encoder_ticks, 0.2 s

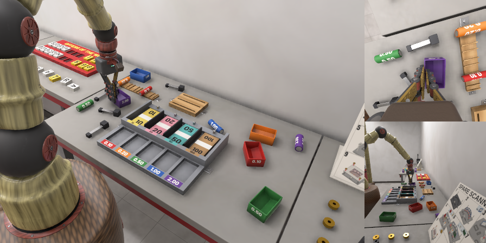R joints -54 14 33 91 1 41 -49, 354 455 28, 0 1 -100, 98 22 0, 2. Torso joints 187. Base. Camera 93 -507 630, 43 68 -60, 86 -51 4
1430,2206,2424,3088,2055,2515,1491,2,187,0,0,2048

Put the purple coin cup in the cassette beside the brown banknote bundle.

1430,2191,2415,3092,2054,2535,1492,0,187,0,0,2048
